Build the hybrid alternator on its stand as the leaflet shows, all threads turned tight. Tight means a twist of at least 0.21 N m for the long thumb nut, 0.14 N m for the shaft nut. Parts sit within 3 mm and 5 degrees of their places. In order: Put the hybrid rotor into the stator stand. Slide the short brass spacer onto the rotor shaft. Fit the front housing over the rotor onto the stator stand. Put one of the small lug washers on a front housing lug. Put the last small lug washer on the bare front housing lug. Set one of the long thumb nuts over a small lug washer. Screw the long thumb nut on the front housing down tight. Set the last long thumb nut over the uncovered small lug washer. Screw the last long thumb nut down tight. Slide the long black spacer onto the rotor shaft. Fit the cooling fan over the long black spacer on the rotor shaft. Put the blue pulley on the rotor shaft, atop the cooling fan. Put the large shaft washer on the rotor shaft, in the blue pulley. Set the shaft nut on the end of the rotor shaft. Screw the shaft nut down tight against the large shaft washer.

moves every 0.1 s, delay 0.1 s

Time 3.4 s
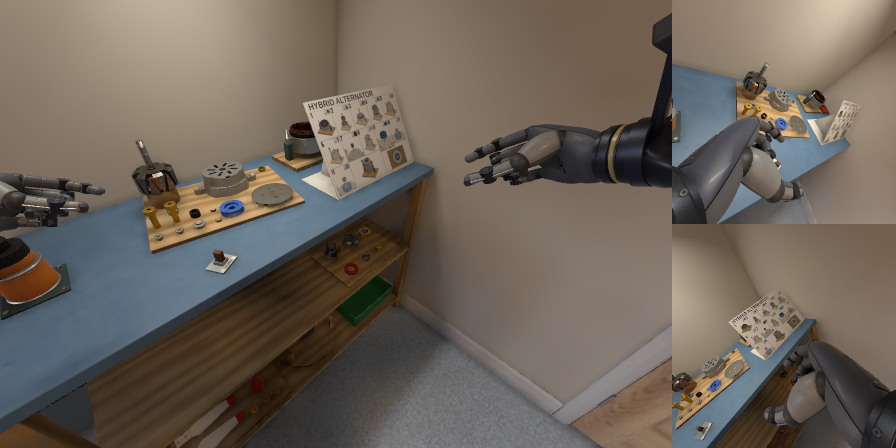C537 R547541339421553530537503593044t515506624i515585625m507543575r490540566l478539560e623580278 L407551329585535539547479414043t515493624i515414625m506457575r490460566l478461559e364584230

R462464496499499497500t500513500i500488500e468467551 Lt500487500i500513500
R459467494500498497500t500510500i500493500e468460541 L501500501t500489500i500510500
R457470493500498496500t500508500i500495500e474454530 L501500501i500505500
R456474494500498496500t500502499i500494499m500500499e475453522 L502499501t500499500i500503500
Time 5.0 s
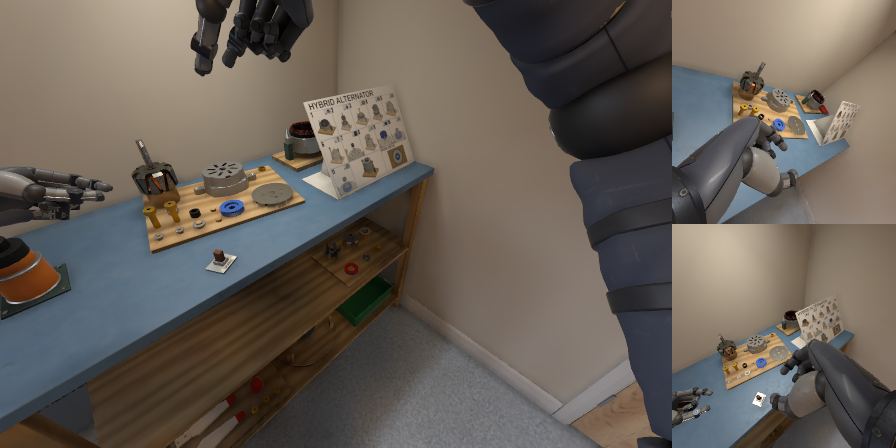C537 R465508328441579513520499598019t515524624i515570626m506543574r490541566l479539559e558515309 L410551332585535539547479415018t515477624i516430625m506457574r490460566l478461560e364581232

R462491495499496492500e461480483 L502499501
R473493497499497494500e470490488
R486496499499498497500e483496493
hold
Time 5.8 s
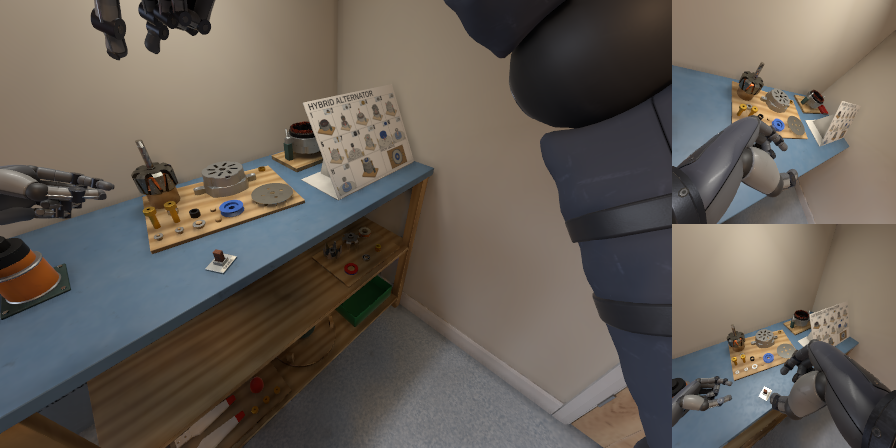C537 R450504325449586508514499599019t515524624i515570626m506543574r490541566l479539559e540505300 L410550333585535539547479414018t515477624i516430625m506457574r490460566l478461560e364581233

R500492500e501492500 L501492500e499490499
R501485500e501484501 L501485500e499483498
R501479499e501479500 L500479499e500479499
R501475499e499478499 L500475500e499476501
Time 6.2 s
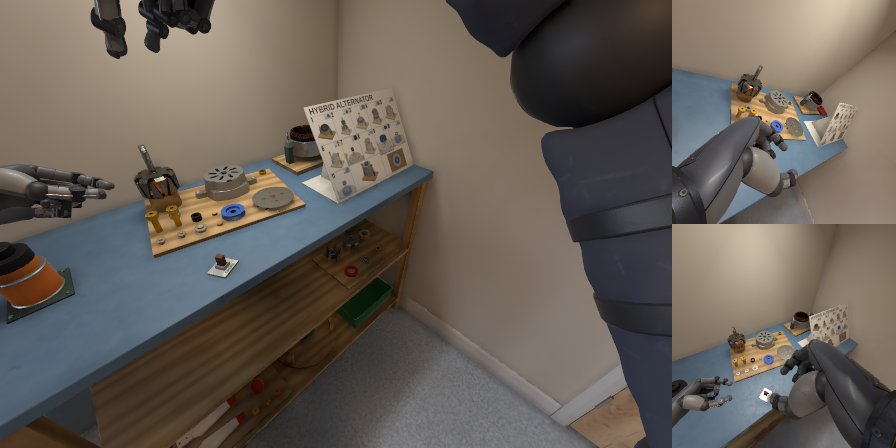C537 R450504326449586508514499599019t515524624i515570626m506543574r490541566l479539559e540506300 L410550333585535539547479414018t515477624i516430625m506457574r490460566l478461560e363581232

R500474500e498477498 L500474500e499475502
R500477500e500479499 L500477500e500478501
R500480500e501480500 L500480500e500480500
R500479500e500480500 L501479500e500480500
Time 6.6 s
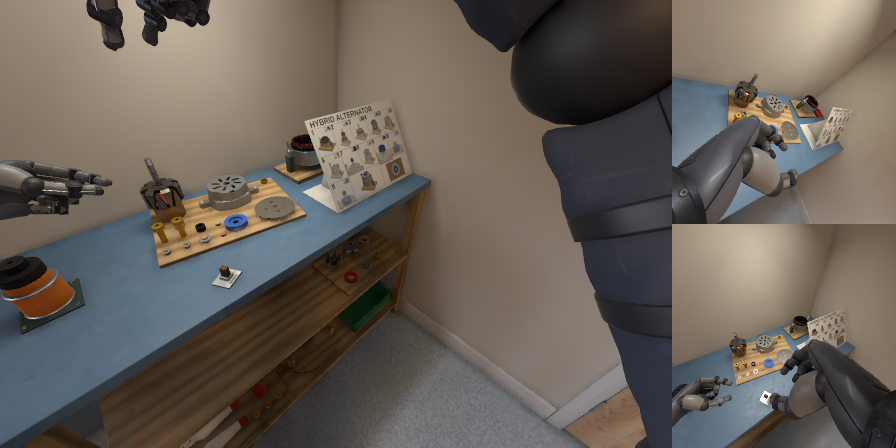C537 R450503325449586508514499599019t515524624i515570626m506543574r490541566l479539559e540505299 L410548333585535539547479414018t515477624i516430625m506457574r490460566l478461560e363580233

R500479500e500480500 L501479500e500480500
R500480499e501480500 L500480500e500480500
R500481500e501480500 L500481500e500480500
R501480500e501480501 L500480500e500480500
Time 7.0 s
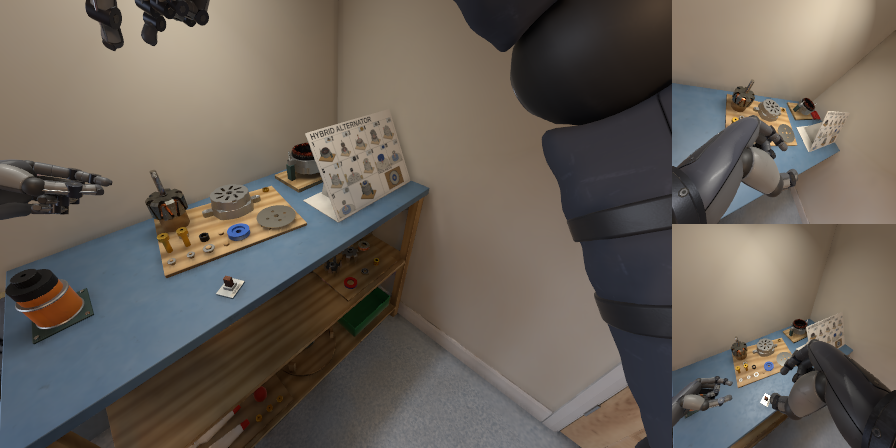C537 R450503325449586508514499599019t515524624i515570626m506543574r490541566l479539559e540505299 L410548333585535539547479414018t515477624i516430625m506457574r490460566l478461560e363580233

R501480500e501480501 L500480500e500480500
R500483500e502481502 L501483500e501482499
R500489500e502486503 L501489500e501488498
hold
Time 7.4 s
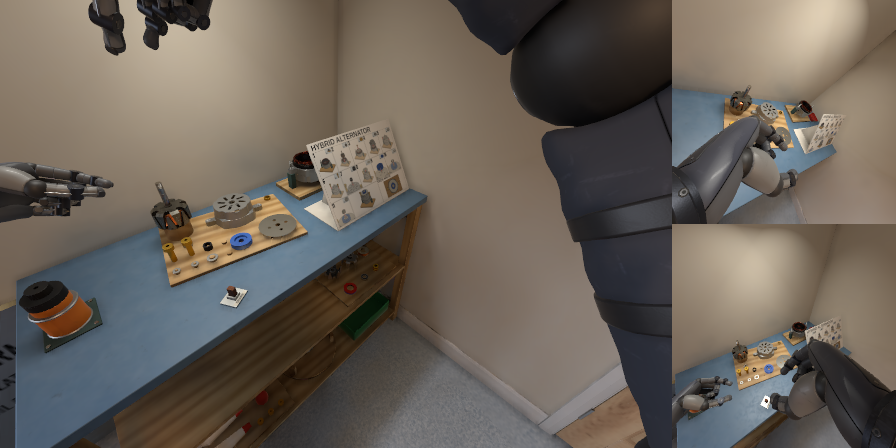C537 R450504325449586508514499599019t515524624i515570626m506543574r490541566l479539559e540505300 L410550333585535539547479414018t515477624i516430625m506457574r490460566l478461560e363581233

hold
hold
hold
hold
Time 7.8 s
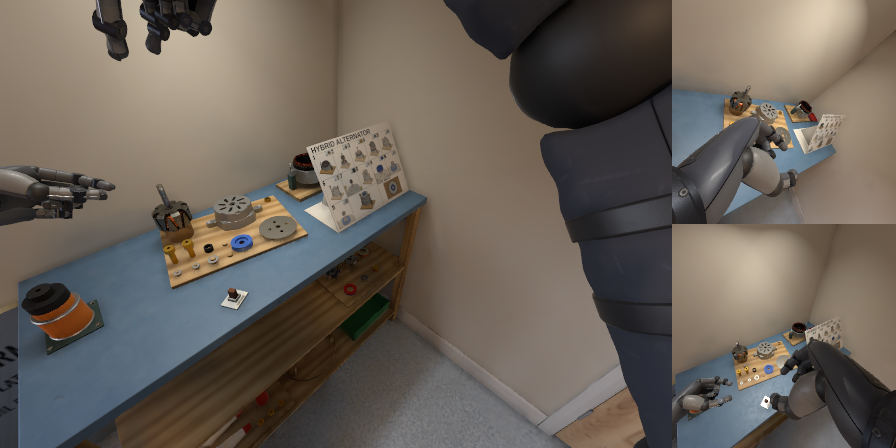C537 R450505326449586508514499599019t515524624i515570626m506543574r490541566l479539559e540505300 L410550333585535539547479414018t515477624i516430625m506457574r490460566l478461560e364581232

B500500499
B500500493
B500500481
B500500468
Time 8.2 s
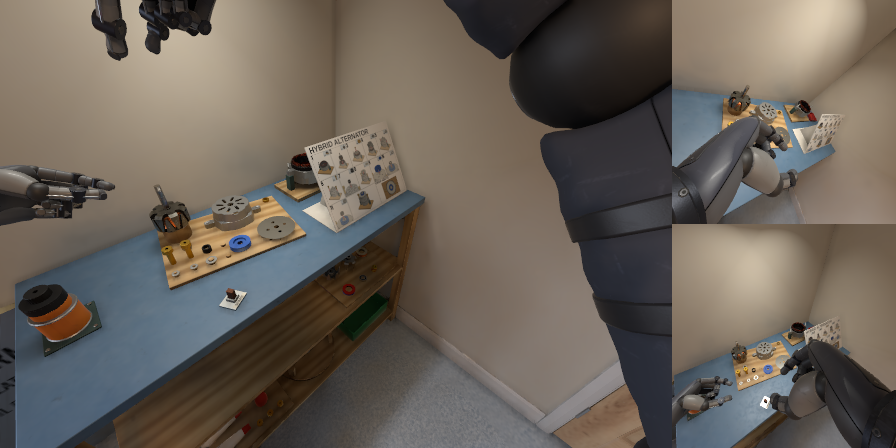C537 R450504325449586508514499599019t515524624i515570626m506543574r490541566l479539559e540505301 L410550333585534539547479414018t515477624i516430625m506457574r490460566l478461560e364580232

R503500501 B500500457
L503499501 B500500447
B500500439
R502499500 B500500432
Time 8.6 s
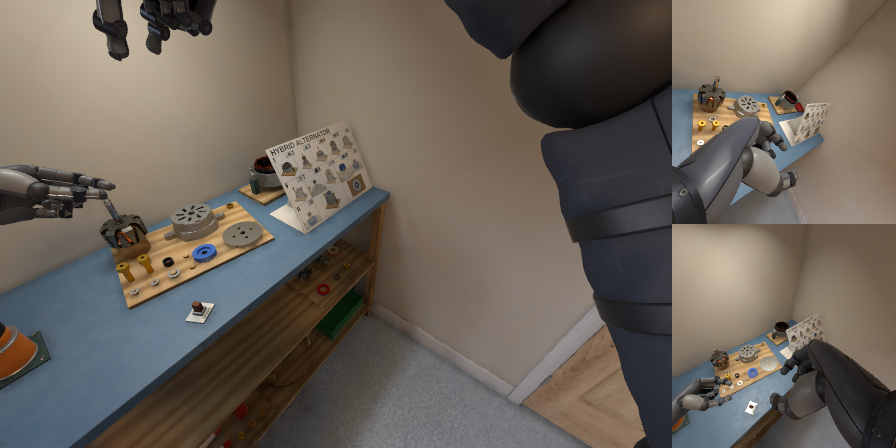C537 R450505325449586508514499599019t515524624i515570626m506543574r490541566l479539559e538505301 L410550333585535539547479414018t515477624i516430625m506457574r490460566l478461560e363580229

L501500500 B500500428
B500500426
B500500425
L501499500 B500500426
